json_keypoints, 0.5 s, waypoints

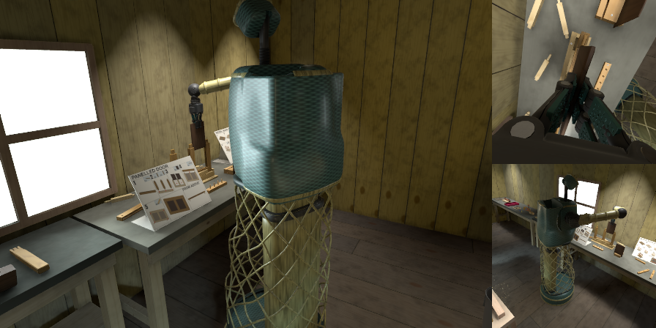R 846 -41 397, 1 0 -100, -93 -38 -1, 6. Base. Camera -1017 830 738, 79 -53 -29, -57 -82 -4
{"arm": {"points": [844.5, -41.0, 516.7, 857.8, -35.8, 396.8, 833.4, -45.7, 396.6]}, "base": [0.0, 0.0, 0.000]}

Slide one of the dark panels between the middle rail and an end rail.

{"arm": {"points": [844.1, -40.9, 421.1, 854.6, -36.8, 301.2, 836.0, -44.3, 301.0]}, "base": [0.1, 0.0, 0.000]}
